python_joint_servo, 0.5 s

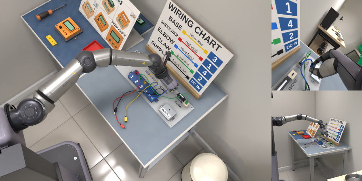R joints 114 60 -79 53 26 -45 78, 42 -777 136, 6 -23 -97, -95 -30 1, 3, tips 13 28 104, 14 50 105, 6 37 54, -8 36 48. Torso joints 810. Base. Camera -394 -377 1286, 38 -18 -91, -38 -93 2
arm.servo_j([1.995, 1.040, -1.383, 0.931, 0.462, -0.781, 1.362])
arm.gripper.move(0.003)
arm.move_thumb(0.013, 0.028, 0.104)
arm.move_index(0.014, 0.050, 0.105)
arm.move_middle(0.006, 0.037, 0.054)
arm.move_ring(-0.008, 0.036, 0.048)
torso.move(0.810)
base.move(0.000, 0.000, 0.000)

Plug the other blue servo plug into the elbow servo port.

arm.servo_j([1.788, 0.940, -1.150, 1.186, 0.606, -0.190, 1.594])
arm.gripper.move(0.000)
arm.move_thumb(0.014, 0.031, 0.103)
arm.move_index(0.014, 0.046, 0.104)
arm.move_middle(0.006, 0.037, 0.056)
arm.move_ring(-0.008, 0.035, 0.049)
